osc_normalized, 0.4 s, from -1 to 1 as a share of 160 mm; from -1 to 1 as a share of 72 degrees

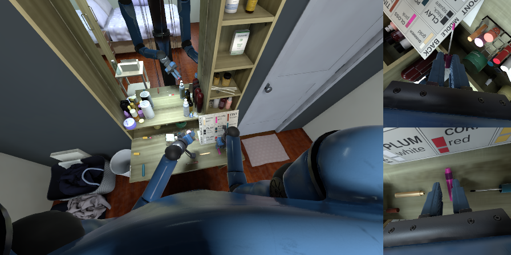R 430 -274 45, 9 14 -99, 1 -99 -14, 22. L 479 -83 201, 67 -51 -54, 4 75 -66, 15. Base. Camera 99 -13 893, 52 -10 -85, -19 -98 0

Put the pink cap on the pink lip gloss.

[0.001, -0.011, -0.004, 0.000, 0.004, -0.007, 0.54, 0.004, -0.012, 0.003, 0.000, 0.000, 0.000, 1.00, 0.000, 0.000, 0.000]
